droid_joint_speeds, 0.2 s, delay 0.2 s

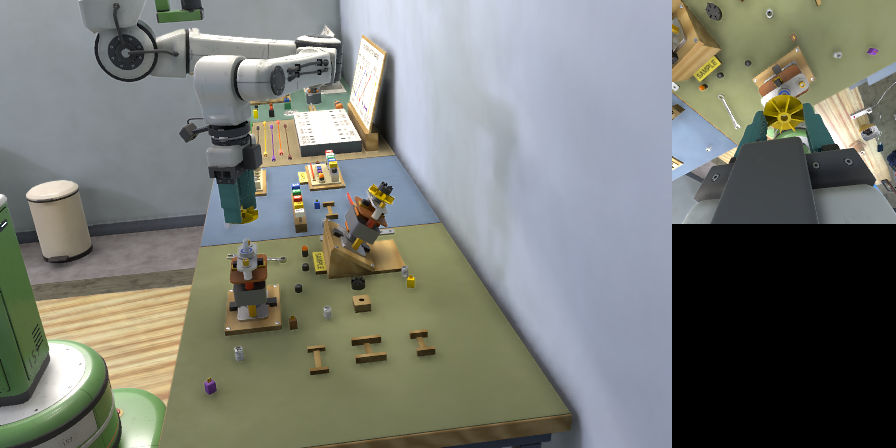R joints -8 82 90 126 -83 -95 -95, 526 -264 207, 1 0 -100, -38 -92 0, 53. Torso joints 439. Base. Camera 606 -1280 608, 8 91 -40, 99 -11 -6

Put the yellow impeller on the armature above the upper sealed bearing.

[-0.03, -0.14, 0.18, -0.05, 0.22, 0.07, 0.06, 0.49, 0.000, 0.000, 0.000, 0.00]
